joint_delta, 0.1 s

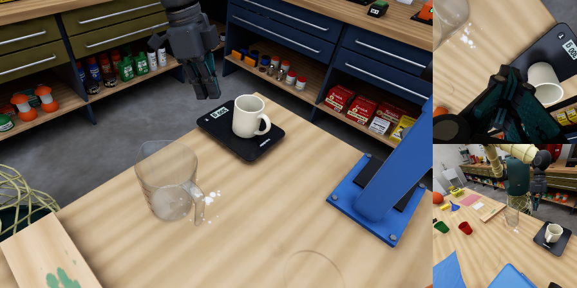R joints 141 4 39 85 -47 -60 69, 841 23 205, 30 -12 -95, 32 95 -2, 0. Torso joints 523. Camera 844 -467 544, 4 70 -72, 100 0 5

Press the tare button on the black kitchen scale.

R497442491491494530573500
